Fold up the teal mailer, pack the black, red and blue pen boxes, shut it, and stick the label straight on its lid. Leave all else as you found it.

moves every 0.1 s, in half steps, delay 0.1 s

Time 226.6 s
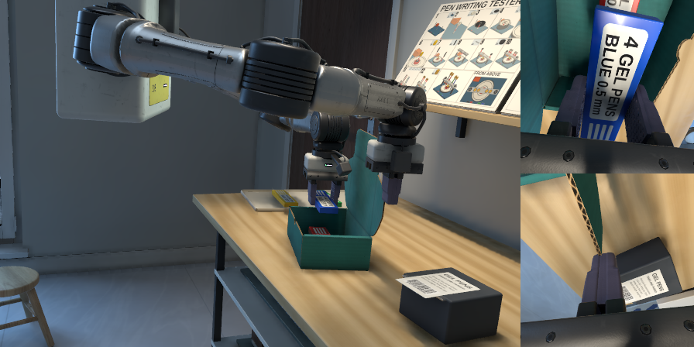C512 R564563498500600500600500507000e505507442 L540581554500600500400500492041e516534631

L500500479499502498497
L501500502
hold
hold
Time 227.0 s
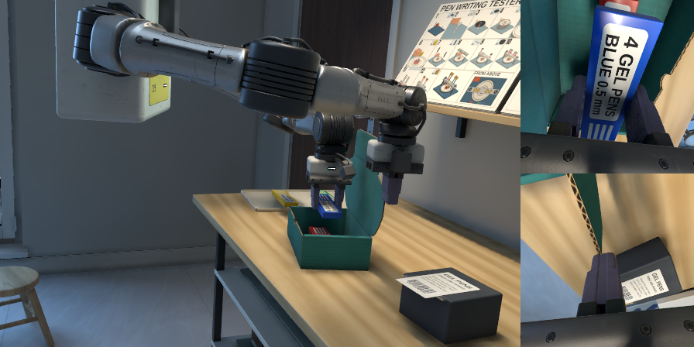C512 R564563498500600500600500507000e505507442 L541581546500600500400500493041e517535624

hold
L500534500e496508499
L501568502
L498580501
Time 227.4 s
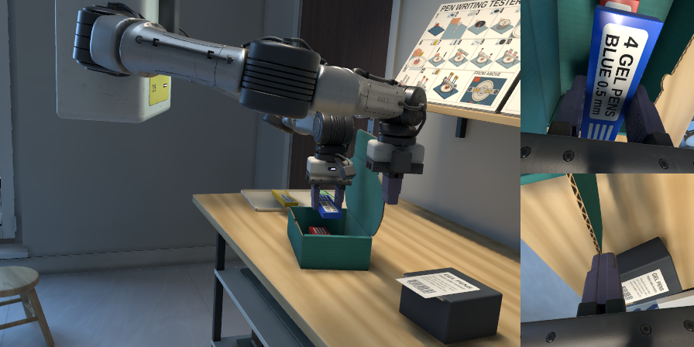C512 R564563498500600500600500507000e505507442 L541582546500600500400500493041e517535624

L499564498
L500542500
L502524501500500500515
hold
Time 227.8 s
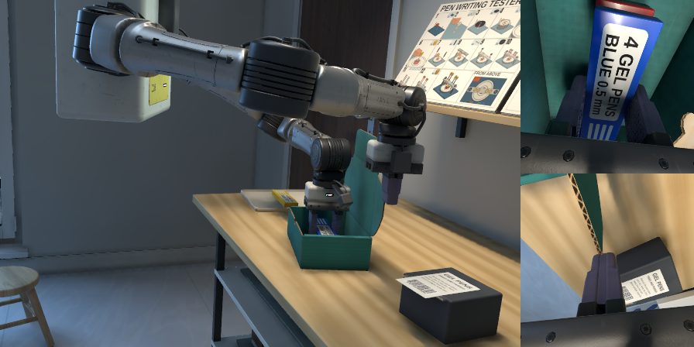C512 R564563498500600500600500507000e505506442 L541596546500600500400500493041e514541623

L500502500
hold
hold
hold
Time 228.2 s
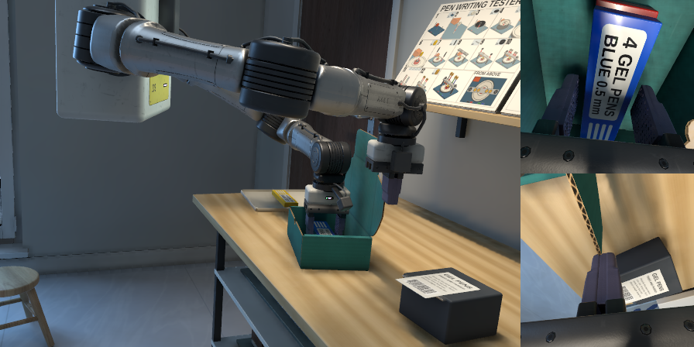C512 R564563498500600500600500507000e505506442 L541597546500600500400500493056e514541623

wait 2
L500458500
L501414504500500500460
L504396522500500500460
L503410547500500500460
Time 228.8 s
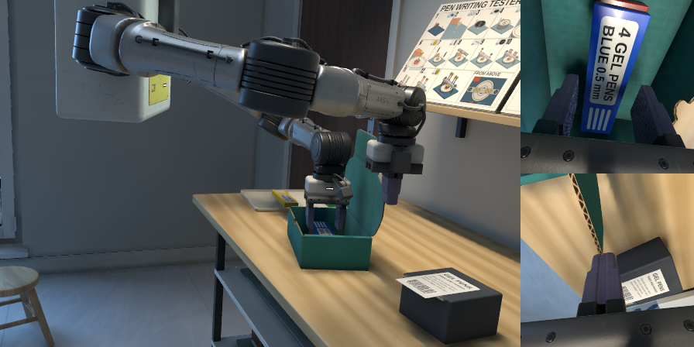C512 R564563498500600500600500507000e505506442 L541589546500600500400500493056e516538624

L500436575500500500460
L502460595500500500460e490472590
L503478607501500502464e481476597
L506478610
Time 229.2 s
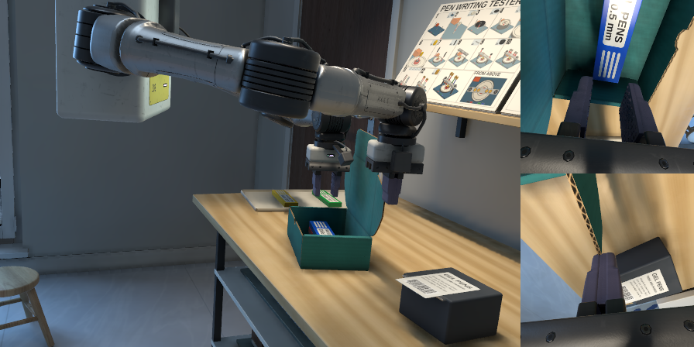C512 R564563498500600500600500507000e505506442 L541575560501600500400501493027e516531638

L513476606
L522472602
L537468594
L548464584
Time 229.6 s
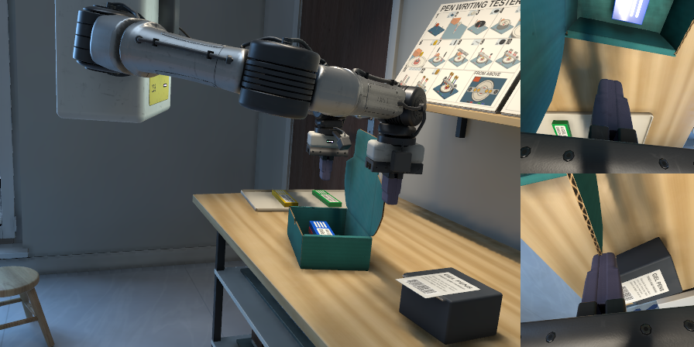C512 R564563498500600500600500507000e505507442 L544570582500600500400500493000e510526656

L560468552
L562476520
L541486499
hold
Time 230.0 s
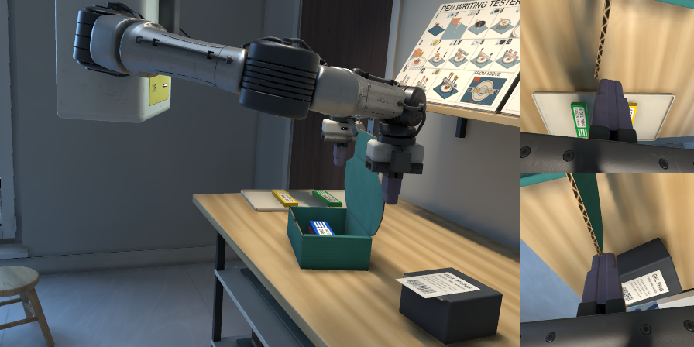C512 R564563499500600500600500507000e505507442 L555563594500600500400500493000e509521661

L502502499
hold
hold
R498500509 L499500490
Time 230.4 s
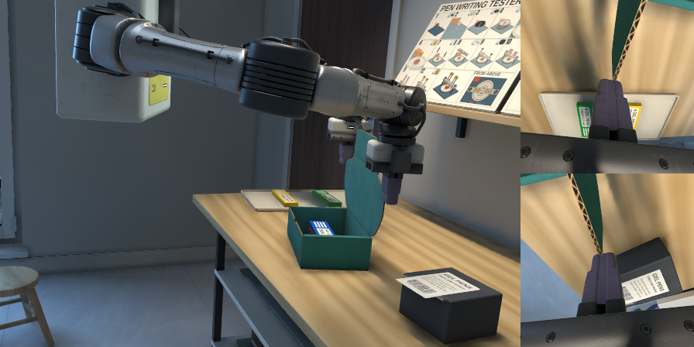C512 R564563498500600500600500507000e505507442 L557563593500600500400500493000e510521660

R497500518 L497500482
R488500516 L491500484
R481500507502500499500 L483500490498500501500
R465502510511500501500 L467502486489500499500
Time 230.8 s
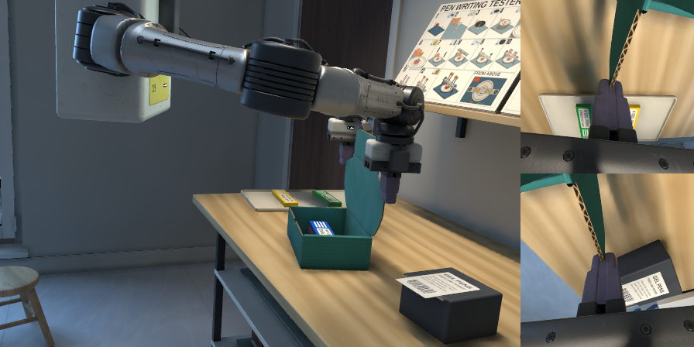C512 R563563500500600500600500507000e506507443 L557563591500600500400500493000e511521659

R457502516521500502500 L456504477479500498500
R450506529532500502500 L453506465468500498500
R449506539538498502500 L454508455462502498500e472526526
R451508549540498503500 L462508444460502497500
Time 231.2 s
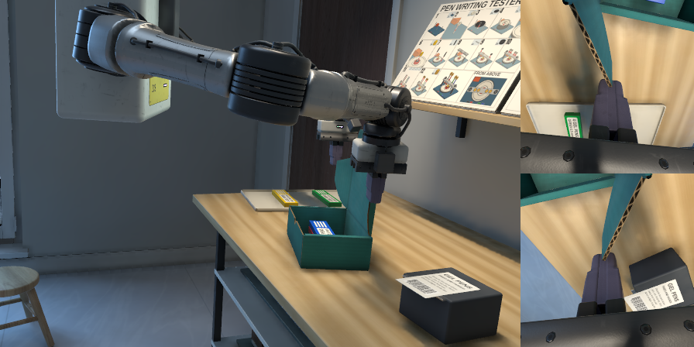C512 R555563502500599512600500507000e501509437 L549563588501599488400500492000e507524663

R461506561540500503500 L470506436460500497500
R478506570540500503500 L488506427460500499500
R493506564540500503540e498530507 L502504433460500499540
R498506515540500503540 L501504483460500497540
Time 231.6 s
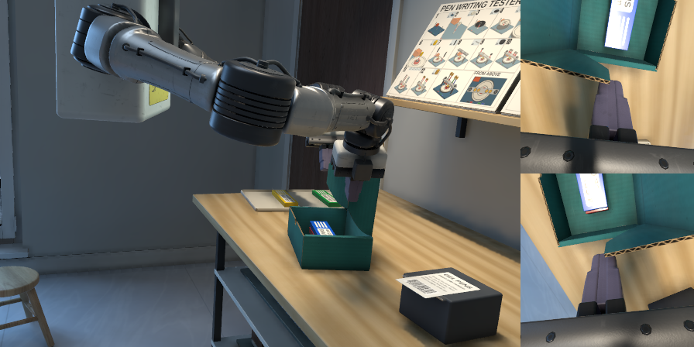C512 R548565514498592538600499507000e497516434 L543565576503592462400500493000e503531665

R498506457540500503540 L493504541460500497540
R515506421540500503540 L504504582460500497540
R544504421536500502540 L531504589462500496540
R585500441523500500540 L574500573476500496540
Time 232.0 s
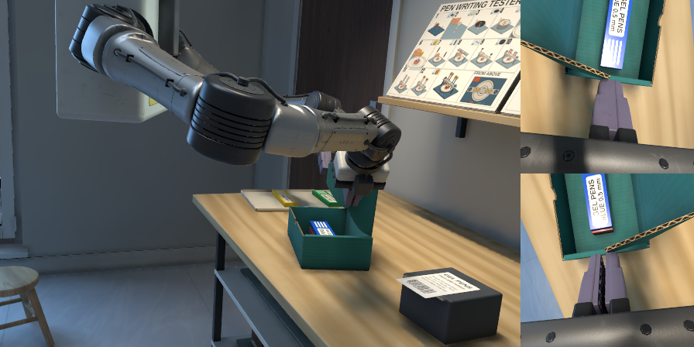C512 R548566510495578563600500507008e489521428 L543566580504578438400500493000e493536674

R602498470510500499535 L597498543491500498540
R574498513 L576498497498500501540
R531498543e534498534 L536500459500500500538
R488502555 L495504443
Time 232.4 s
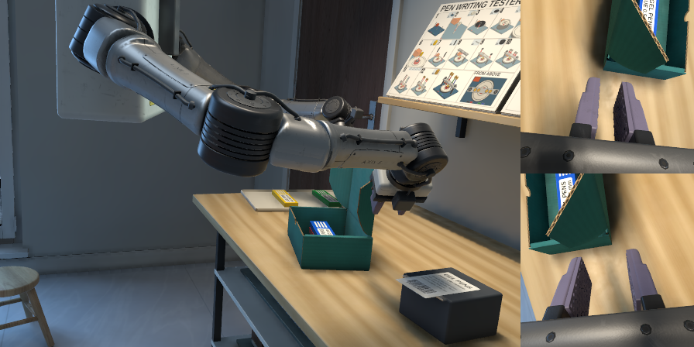C512 R565565503495570571600499507044e494525434 L559565589505570429400501493023e492537673

R470502550498500501469 L479502446502500499488e514502482
R470500548 L477500448e512500484
R479500550 L485498448
R487500537 L493500460
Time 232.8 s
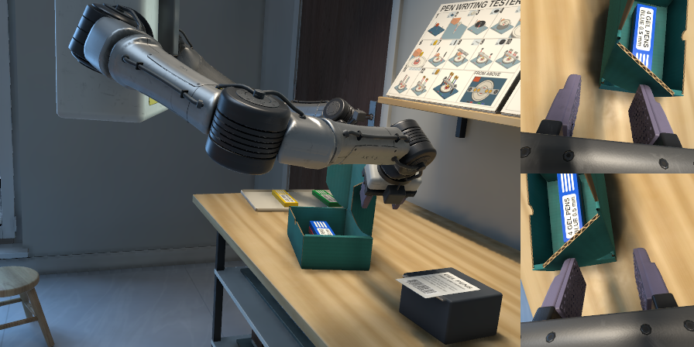C512 R561566513495571571600500507052e496524436 L557566578505571430400501493052e496538668

R493500521 L498500478
R497500518 L500500484
R498500523 L500498479
R499500527 L503498474
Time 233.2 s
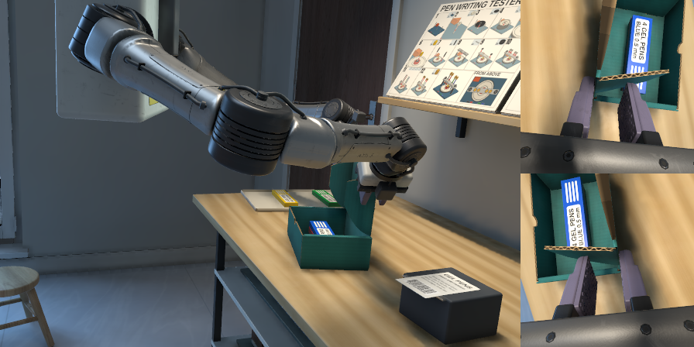C512 R559566519495571570600500507022e496525437 L556566572505571430400501493023e498539665

R501500527500500500479 L505500474500500500480
R505500519 L507502479
R510500512 L510502491
hold
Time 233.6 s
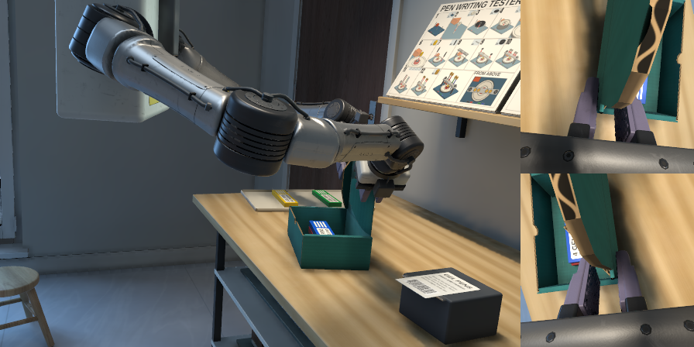C512 R560566523495571571600500507021e498525440 L557566568505571430400501493020e501539662

L504500499
hold
hold
hold
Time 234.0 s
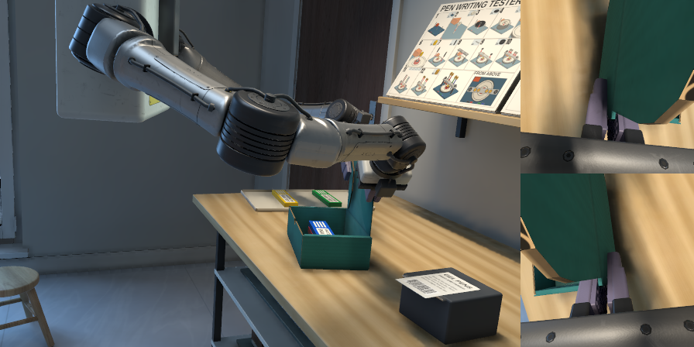C512 R561566524495571570600500508006e499526441 L557566568505571430400501494006e501539661

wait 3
R502500499
hold
hold
R491504498502504485500 L490502501500496485500
R481506497502504470500 L479504500502496470500
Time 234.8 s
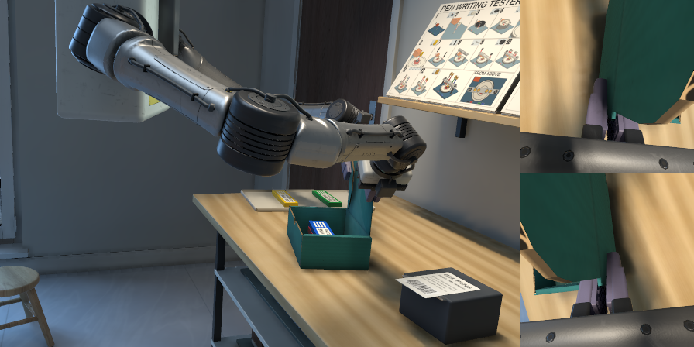C512 R561566524495571570600499508005e499526441 L557566568505571430400501494006e501539661

R470508496502504462500e461502457 L470508498502498462500
R470512496504502462500e460504459 L470510498502498462500
R474514495504502463500e461506463 L473512499502498462500
R474514497504504463500 L475514499500498465500
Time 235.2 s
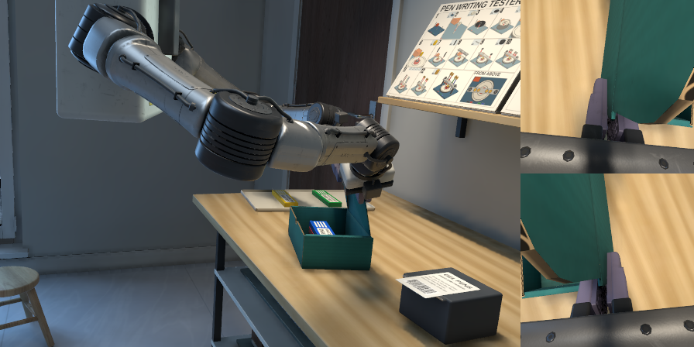C512 R555567523513568572596473508005e492526434 L552567567524568431404527494006e496541666

R474516497504504463500 L475516499500498465500
R474518495504502463500 L475518499500498465500
R476520496502502464500 L475518499500498465500
R476520496503502466500 L475518499500498465500
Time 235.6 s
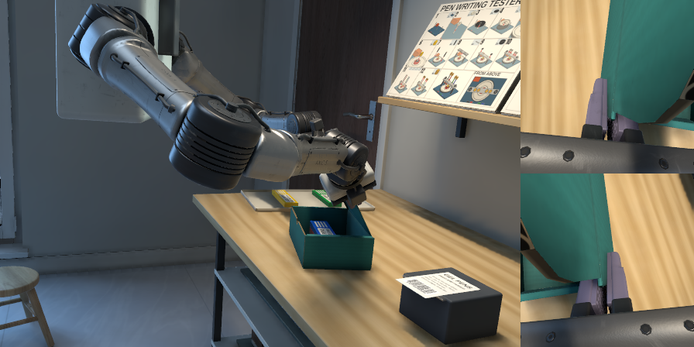C512 R550569523531561573585448507005e485528428 L547569567541561432415552495006e490545669

R478522496505502465500 L477520498500498465500
R478522496505502465500 L477520498500498465538
R478522496505502465500 L479522500500500465500
R481522497505502467500 L481522499499500467500
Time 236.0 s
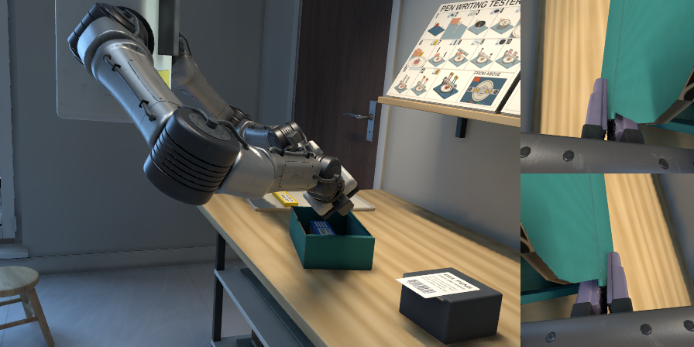C512 R546573523545549574569427507005e478533425 L543573566556549434432573496006e481553670

R487516499504502478500 L487516504498500478500
L493506506
L500502515
R501502502 L498504521
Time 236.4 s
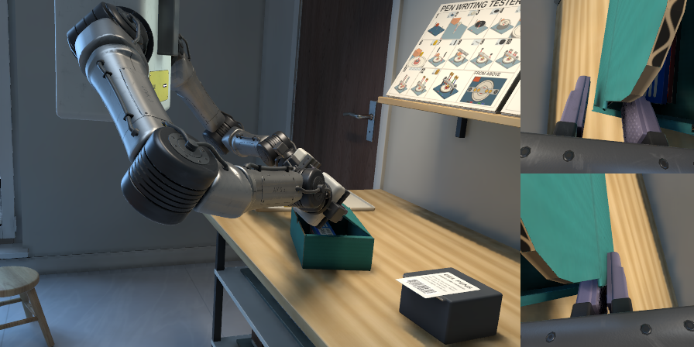C512 R544575522552542574558419505005e471539424 L540575567562541433442581496040e473559670

L492508531
L491506542501498502500
L489498559510494512500
L488488570519488522500
